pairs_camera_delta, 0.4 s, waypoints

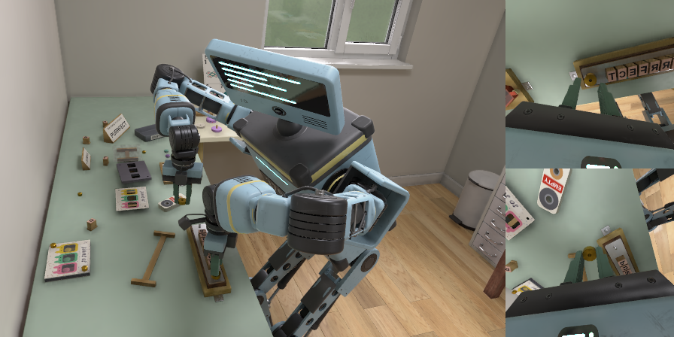R -214 94 1221, -10 87 49, 99 9 5, 23. L -93 249 1032, -10 87 48, 15 -47 87, 33. Base. Camera 803, 10 -87 -48

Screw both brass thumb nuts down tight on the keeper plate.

R: position x=+57 y=+27 z=-21 rotation rx=+1.1 ry=-10.6 rz=-6.4 grip=-6 | L: position x=+0 y=+1 z=+0 | base forward=+0 left=+0 turn_left=+0.0
